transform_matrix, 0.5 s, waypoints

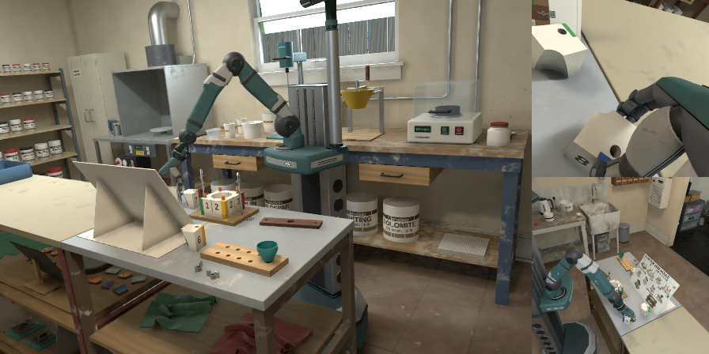R 557 -188 878, 0 19 -98, 80 -59 -12, 55, tips 16 9 124, 24 79 126, 7 79 125. Base. Camera 1182 1421 1346, -55 -79 -26, -81 59 -8
matrix: 0.606 0.795 -0.001 0.557 0.781 -0.595 0.191 -0.188 0.151 -0.116 -0.982 0.878; gripper: 0.055; thumb: 0.016 0.009 0.124; index: 0.024 0.079 0.126; middle: 0.007 0.079 0.125
base: 0.000 0.000 0.000

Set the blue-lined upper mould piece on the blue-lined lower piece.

matrix: 0.260 0.956 -0.136 0.561 0.963 -0.266 -0.029 -0.187 -0.064 -0.123 -0.990 0.877; gripper: 0.040; thumb: 0.016 0.015 0.124; index: 0.024 0.075 0.125; middle: 0.006 0.077 0.125
